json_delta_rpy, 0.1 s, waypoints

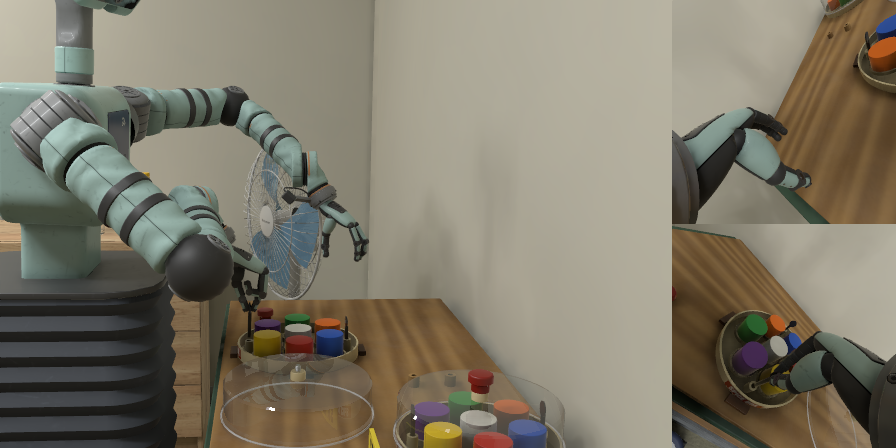R 315 -78 946, 0 0 -100, 100 -6 0, 0, tips 13 33 105, 14 46 106, 5 37 58. L 504 194 978, 0 -1 -100, -87 49 0, 60, tips 13 -3 105, 17 -76 106, 3 -76 105. Base. Camera 348 -1365 1330, 9 98 -18, 100 -9 2

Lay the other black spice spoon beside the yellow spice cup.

{"right": {"position": {"x": -0.4, "y": 0.3, "z": -8.8}, "rotation": {"roll": 0.0, "pitch": 0.2, "yaw": 0.5}, "thumb": {"thumb_x": 0.3, "thumb_y": 4.0, "thumb_z": -1.0}, "index": {"index_x": 0.6, "index_y": -4.1, "index_z": -1.1}, "middle": {"middle_x": 0.0, "middle_y": 0.0, "middle_z": -0.1}}, "left": {"position": {"x": -0.1, "y": 0.0, "z": 0.1}, "grip": 0.74, "thumb": {"thumb_x": 0.1, "thumb_y": -0.8, "thumb_z": 0.0}, "index": {"index_x": 0.0, "index_y": -0.2, "index_z": 0.0}, "middle": {"middle_x": 0.1, "middle_y": 0.1, "middle_z": 0.4}}, "base": {"forward": 0.7, "left": -0.6, "turn_left": 0.0}}
